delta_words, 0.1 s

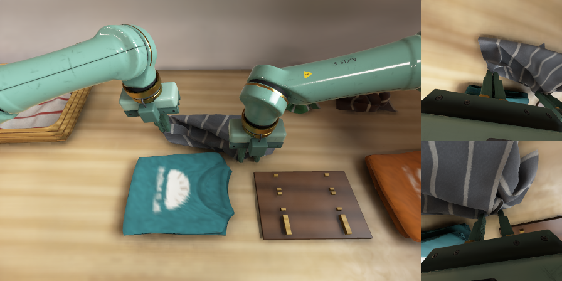R 95 442 265, 1 100 0, 100 -1 1, 28. L -114 393 324, 10 99 8, 100 -10 1, 2. Base. Head 0 54. Camera 1236, 0 81 58, 100 0 0

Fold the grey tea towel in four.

R right 1 down 1 near 7 tipaway 0 L open 3 B500500500
